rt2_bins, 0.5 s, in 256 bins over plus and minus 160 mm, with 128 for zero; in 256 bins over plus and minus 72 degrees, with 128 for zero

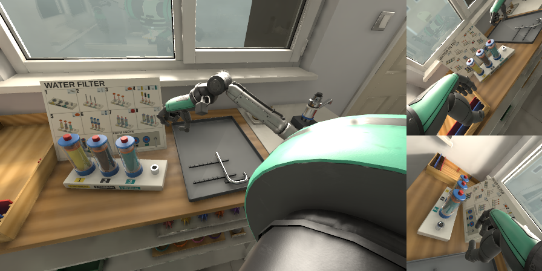R 472 -330 184, 16 6 -99, 85 51 17, 18, tips 17 24 106, 17 69 108, 6 43 74, -10 40 67, -22 39 60. L 496 154 261, -1 -1 -100, -58 81 0, 50, tips 15 -14 124, 21 -79 125, 4 -79 125, -12 -80 122, -27 -82 109. Base. Head -45 37. Camera 94 -62 540, 52 -57 -64, -71 -70 5

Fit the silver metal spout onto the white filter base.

0 70 82 81 124 134 151 222 128 128 128 129 125 127 128 128 128 128 129 128 129 128 128 128 128 128 128 128 128 122 128 128 128 128 128 128 128 128 128 128 128 128 128 128 128 128 128 128 128 128
